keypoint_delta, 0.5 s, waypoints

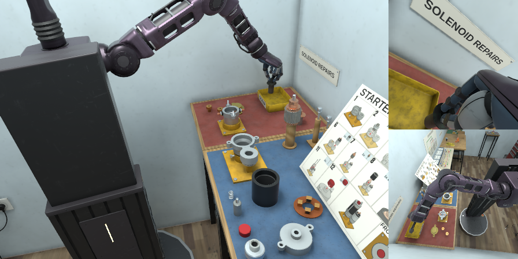R 255 504 1057, -1 100 0, 98 1 -19, 3, tips 12 29 104, 20 42 105, 6 48 106, -8 35 47, -18 35 43. Base. Camera 645, -6 56 83, 99 11 0

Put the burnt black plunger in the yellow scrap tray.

R511531507505500498497500503t501513495i498495498m499491496r500499501l500499500 B500500500
